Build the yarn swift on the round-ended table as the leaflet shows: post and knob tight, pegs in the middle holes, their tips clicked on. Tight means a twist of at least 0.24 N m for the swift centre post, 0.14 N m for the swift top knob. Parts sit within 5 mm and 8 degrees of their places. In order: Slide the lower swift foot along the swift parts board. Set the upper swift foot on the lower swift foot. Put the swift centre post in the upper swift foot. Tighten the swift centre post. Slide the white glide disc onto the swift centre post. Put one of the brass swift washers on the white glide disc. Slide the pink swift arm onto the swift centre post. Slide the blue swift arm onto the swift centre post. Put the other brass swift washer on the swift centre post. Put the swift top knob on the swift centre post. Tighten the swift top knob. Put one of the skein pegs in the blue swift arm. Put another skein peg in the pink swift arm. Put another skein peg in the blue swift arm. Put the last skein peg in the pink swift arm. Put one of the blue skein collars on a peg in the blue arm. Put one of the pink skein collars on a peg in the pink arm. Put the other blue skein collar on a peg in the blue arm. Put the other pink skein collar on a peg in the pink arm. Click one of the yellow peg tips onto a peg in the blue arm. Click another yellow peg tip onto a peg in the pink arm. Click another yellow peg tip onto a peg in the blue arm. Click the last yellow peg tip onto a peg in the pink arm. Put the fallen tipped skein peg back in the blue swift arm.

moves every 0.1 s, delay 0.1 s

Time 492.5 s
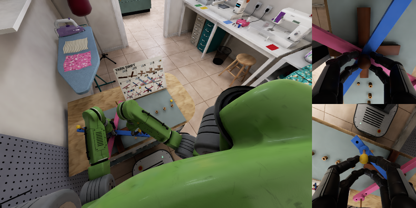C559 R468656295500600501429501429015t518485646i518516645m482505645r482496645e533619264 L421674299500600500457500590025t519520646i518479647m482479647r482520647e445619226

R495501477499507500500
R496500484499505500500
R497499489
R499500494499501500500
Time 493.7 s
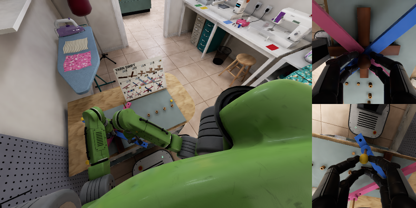C559 R466656287500600499423500436015t518485646i518516645m482505645r482496645e534620263 L421674299500600500457500590025t519520646i518479647m482479647r482520647e445619226

hold
Rt500514494i500481492m500481490r500519490
Rt500501500i500499500m500499500r500501500
Rt500499500i500501500m500501500r500499500
Rt500499500i500501500m500501500r500499500e500498500
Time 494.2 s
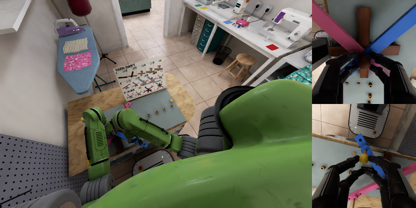C559 R466656287500600500423500436018t518483647i518518646m482507646r482494646e534620263 L421674299500600500457500590025t519520646i518479647m482479647r482520647e445619226

Rt500499499i500501499m500501499r500499499
Rt500498499i500502499m500502499r500498499
Rt500491500i500509500m500512500r500488500
Ri500509501m500514501r500485501
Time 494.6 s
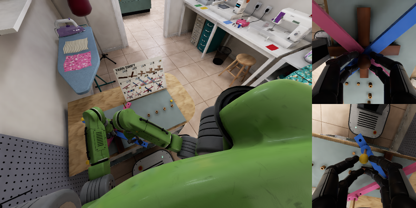C559 R466656287500600500423500436026t518479646i518521645m482511645r482490645e534620263 L421675299500600500457500590025t519520646i518479647m482479647r482520647e445619226

Rt500496500i500505501m500512501r500487501
Rt500501500i500500501
R501493500i500497500m500503500 Le500505500
R501481501i500497500
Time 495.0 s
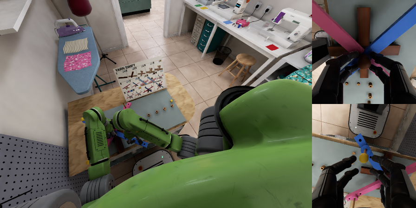C559 R466655287500600500423500436033t518476646i518525646m482523646r482478647e534619263 L421675299500600500457500590025t519520646i518479647m482479647r482520647e445620226

R508480510500499500500r500499500
R520492527500498500500
R529504540500497500500
R532508545501497500500
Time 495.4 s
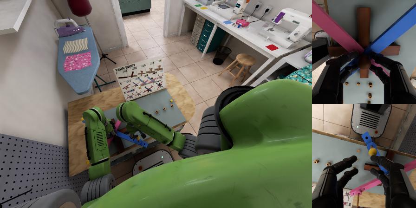C559 R473651297500600499425499434031t518476646i518523646m482523646r482477647e536615263 L421675299500600500457500590025t519520646i518479647m482479647r482520647e445620226

R532509546501497500500
R532509546501496500500
R532509546501496499500
R532509546501496499500
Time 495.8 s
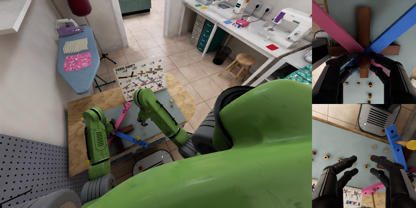C559 R486655317500600499428499430031t518476646i518523646m482523646r482477647e536616263 L421675299500600500457500590025t519520646i518479647m482479647r482520647e445620226

R532509546501497499500
R532509546502497500500
R532508546502497500500
R532508546501496499500
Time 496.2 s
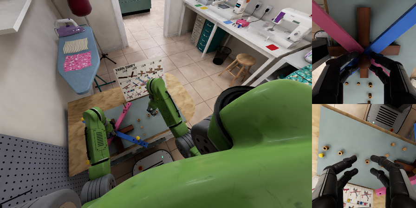C559 R499659336499600499431499427031t518476646i518523646m482523646r482477647e533617270 L421675299500600500457500590025t519520646i518479647m482479647r482520647e445620226

R532509546501496499500
R532509546502496500500
R532509546502497500500
R532509546501497499500
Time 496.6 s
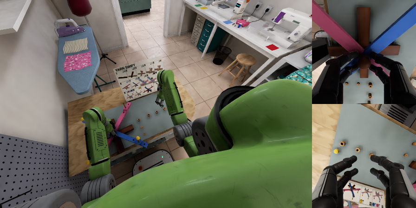C559 R513663355499600499436499424031t518476646i518523646m482523646r482477647e531617283 L421675299500600500457500590025t519520646i518479647m482479647r482520647e445620226

R531513545501497499500
R529520543502496500500
R524529536502496500500
R519536528502497500500
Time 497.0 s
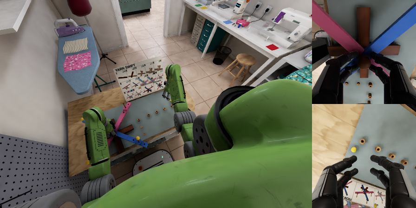C559 R524671373500600499440499420031t518476646i518523646m482523646r482477647e533617297 L421675298500600500457500590025t519520646i518479647m482479647r482520647e445620225

R512536518502498500500
R506529508502498500500
R501519502
R499510500
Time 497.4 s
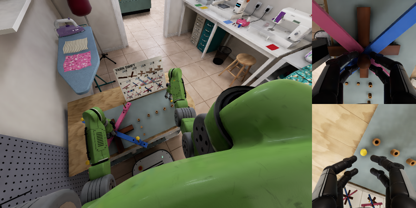C559 R528684378499600499442499419031t518476646i518523646m482523646r482477647e534620301 L421675298500600500457500590025t519520646i518479647m482479647r482520647e445620225

R499503500
hold
R500500499
hold
